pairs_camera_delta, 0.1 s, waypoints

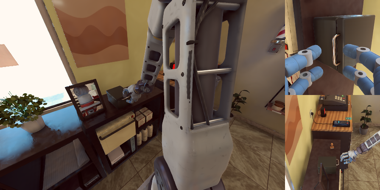R -101 13 681, -50 28 82, -46 -89 3, 31, tips 18 -23 147, 18 23 147, -18 23 147, -18 -23 146. Camera 519, 0 -84 -54

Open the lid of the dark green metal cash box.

position x=-16 y=+2 z=+30 rotation rx=+4.4 ry=-2.2 rz=+3.4 grip=-1 thumb thumb_x=+0 thumb_y=-1 thumb_z=+0 index index_x=+0 index_y=+0 index_z=+0 middle middle_x=+0 middle_y=+0 middle_z=+0 ring ring_x=+0 ring_y=+0 ring_z=+0
